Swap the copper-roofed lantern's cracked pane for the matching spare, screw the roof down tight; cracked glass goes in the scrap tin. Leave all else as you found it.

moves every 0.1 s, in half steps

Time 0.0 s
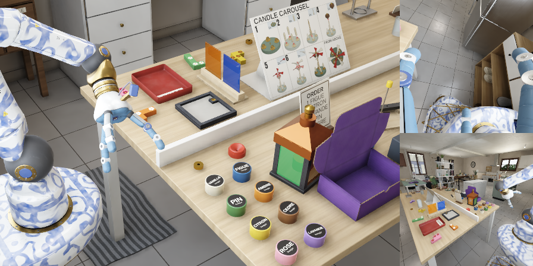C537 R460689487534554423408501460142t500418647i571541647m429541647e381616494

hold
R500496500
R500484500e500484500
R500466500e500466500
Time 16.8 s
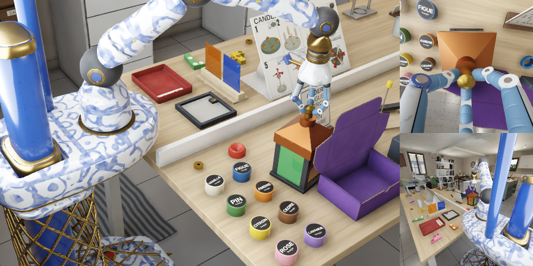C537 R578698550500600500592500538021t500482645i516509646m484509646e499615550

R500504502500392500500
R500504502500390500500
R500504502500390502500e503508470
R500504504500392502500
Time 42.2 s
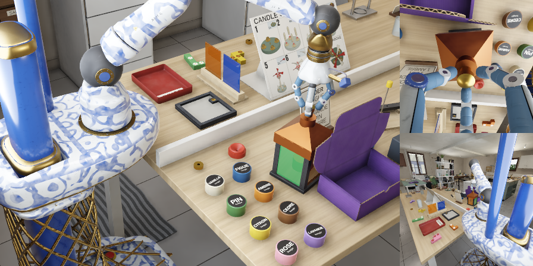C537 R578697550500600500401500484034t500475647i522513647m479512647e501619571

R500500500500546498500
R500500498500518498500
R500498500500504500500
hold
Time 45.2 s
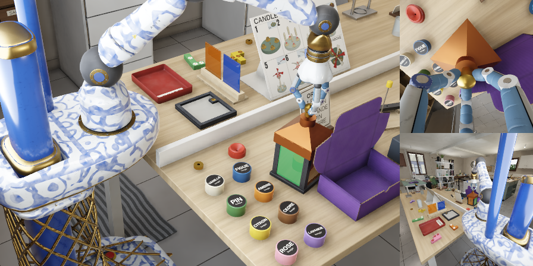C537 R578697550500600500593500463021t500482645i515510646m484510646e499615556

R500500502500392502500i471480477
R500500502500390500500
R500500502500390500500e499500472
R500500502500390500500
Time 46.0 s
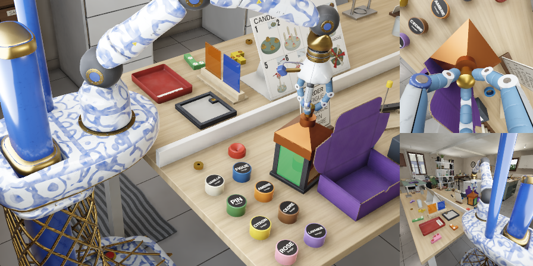C537 R578697550500600500533500594021t500481646i515509646m483509646e498615547

R500500502500390500500
R500500502500392500500
R500500502500392500500
R502500502500390500500
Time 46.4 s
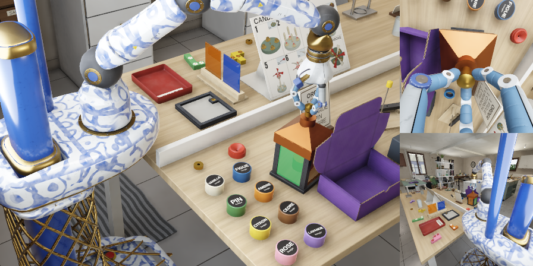C537 R577697550500600500455500589021t500481646i515509646m484509646e499617542

R502502504500390500500
R500502504500392500500
R500500504500404500500
R500500502500422500500
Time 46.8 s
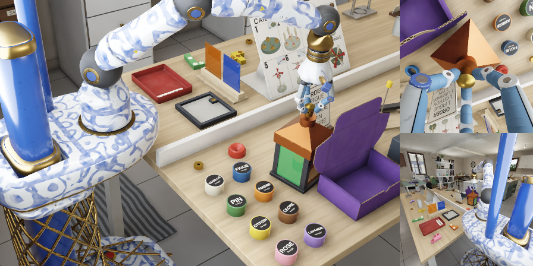C537 R577697550500600500406500533021t500481646i516509646m484509646e499618538

R500496504500452500500
R500492504500480500500
R502492504
hold
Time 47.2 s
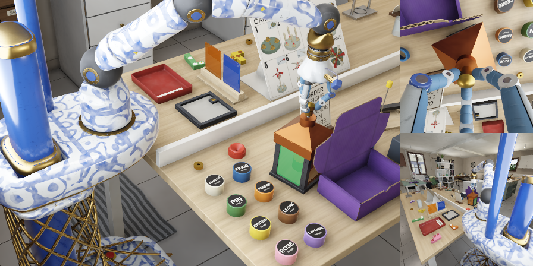C537 R578696550500600499401500511021t500481646i516509646m484509646e499618537

R500498502
hold
R500496502
R500476502502510500500
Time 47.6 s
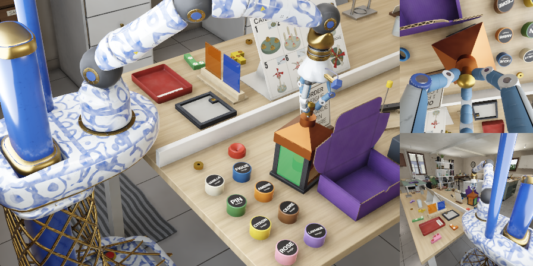C537 R578695550500600499401500511021t500481646i516509646m484509646e499618537

R496454504502522500500
R465464507500540500500
R429492511500554500500
R402512513500562500500
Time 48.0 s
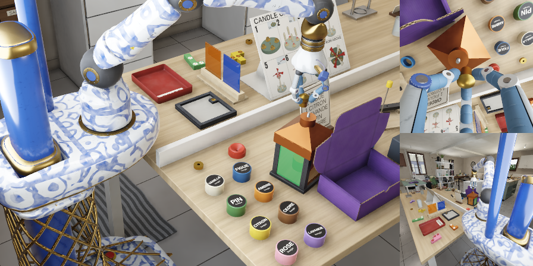C537 R570690551500600500407500536021t500481646i516509646m484509646e492611539

R396522514500562500500
R396528516500560502500
R394528516502560502500
R394530516502560502500
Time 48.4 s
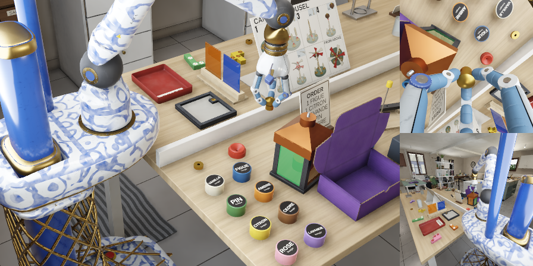C537 R548696555501600500432500573021t500481646i516509646m484509646e475599544

R396532516500562502500i471480477m529482478
R404542515500564502500
R412556514500568502500
R431570511502568502500
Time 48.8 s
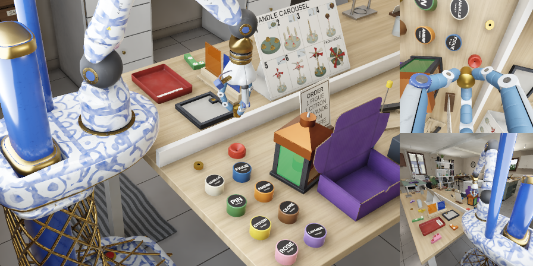C537 R527705558501600500473500596021t500481646i516509646m484509646e463593550

R445584509502570502500
R463596507500568502500
R480602504500564500500
R492606503500562500500
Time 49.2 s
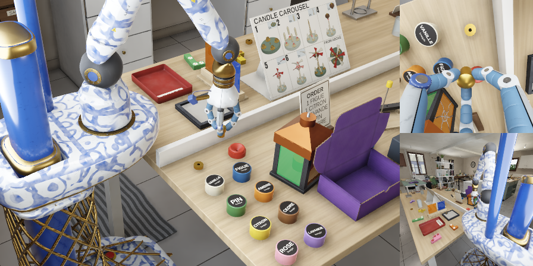C537 R519726559500600500523500597021t500481646i516509646m484509646e473597550

R496606500500560500500
R500596500500554500500
R500582498500546500500
R500558498500530500500
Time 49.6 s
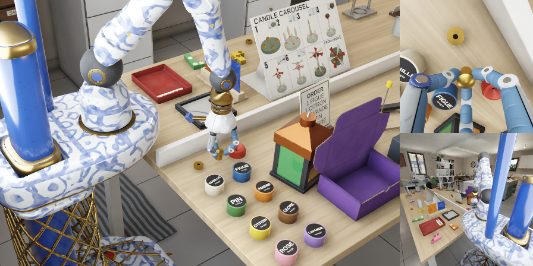C537 R519747559500600500559500581021t500481646i516509646m484509646e491608554

R500536500
R500516500
R500504500498500498500m528481478
hold
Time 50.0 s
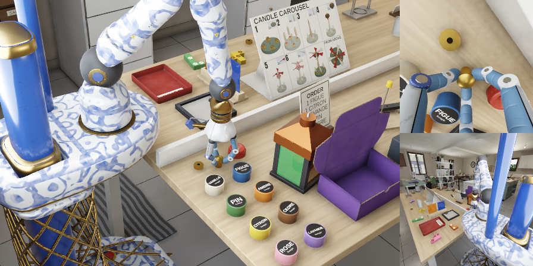C537 R519752559500600500563500578021t500481646i516509646m484509646e495612556

R500498500500500500500
hold
hold
R500500502t500522489i475483482m525484482
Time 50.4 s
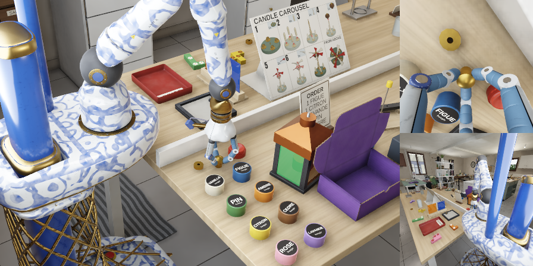C537 R519752559500600500563500577021t500481646i516509646m484509646e495611556

R500502502t500509496i489492494m511493494
Rt500499500i500500501m500500501
Rt500499500i501500500m499500500
Rt500499500i501501500m499501500
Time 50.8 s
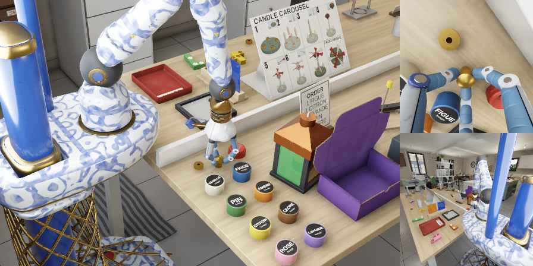C537 R519752559500600500563500578025t500478646i517510647m482510646e495611556

R500498500t500499499i501501499m499501499
R500474500t500496499i504502499m496502499
R500446500500504500500t500489500i511506499m491506500
R500418498500520500500t500484501i514508500m487508501
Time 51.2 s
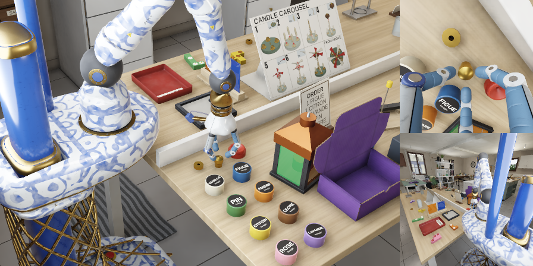C537 R519744559500600500565500576040t500471646i524513646m476513646e491608555

R500402498500536500500t500486501i513508501m487508501
R502396500500546500500t500492500
R508396499500552500500
R522400496500554502500
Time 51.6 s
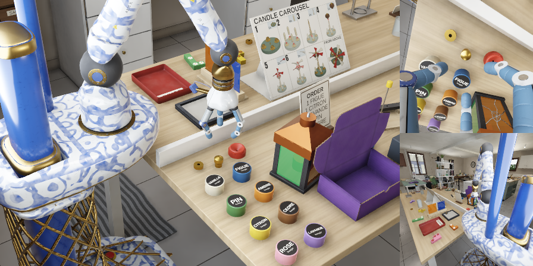C537 R520722559501600500587499549063t500460646i534520647m466520647e472596556

R537402493502558502500
R557414491500560500500
R573428489500560500500e509502495
R588444486500556500500
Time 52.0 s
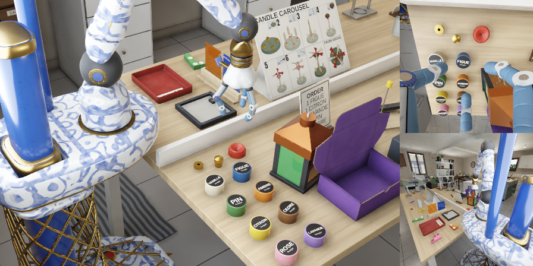C537 R532705557500600500600500508064t500460646i534520647m466520647e466594556

R596458483500554500500
R602466484500552500500
R602470484500550500500
R602474484500548500500
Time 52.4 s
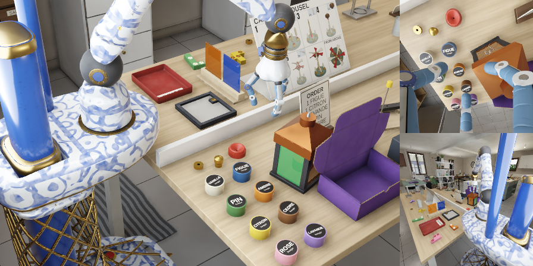C537 R553697554499600500596501471064t500460646i534520647m466520647e478599556

R602474484500548498500
R600474483498548498500
R596476483498546498500
R571496489500540498500
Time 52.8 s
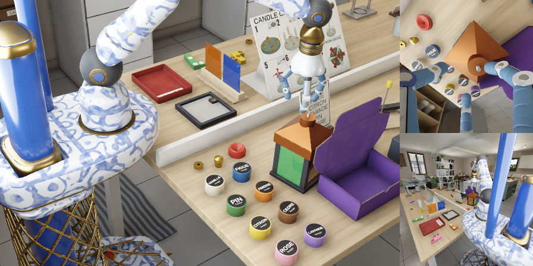C537 R574692551499600500580501440064t500460646i534520647m466520647e494610557

R545516492500532498500
R518514496500518498500
hold
R500500500
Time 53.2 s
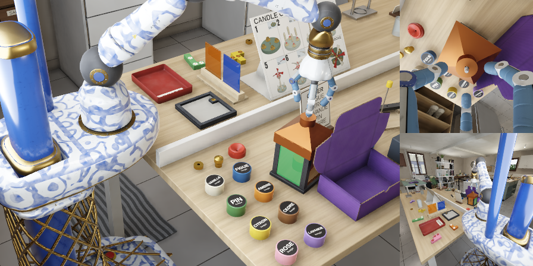C537 R577694550499600500573501432064t500460646i534520647m466520647e499615557

R500500500498500498500
hold
hold
R500516500t500502501i497498500m502499500
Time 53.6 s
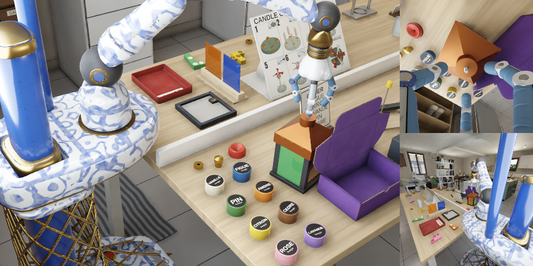C537 R578695550500600500573499431064t500460646i534520647m466520647e499615557

R502532500t500504501i495497500m504497500
R502540500t500505500
R500538500t500506500i495497500m504498500
R498534500t500506500i495497500m505498500
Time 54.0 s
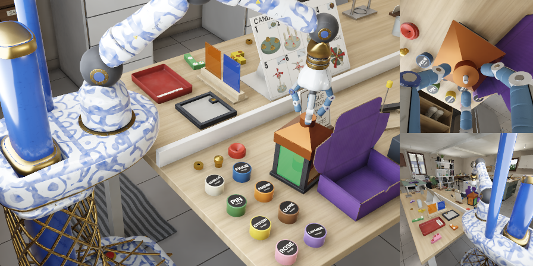C537 R578703550500600500573500431052t500466647i529516647m470517647e500616557

R500526500t500505500i495497500m505498500
R500514500t500506500i495497500m504497500
Rt500506500i495497500m504497500
R500500500t500506500i495497500m504497500
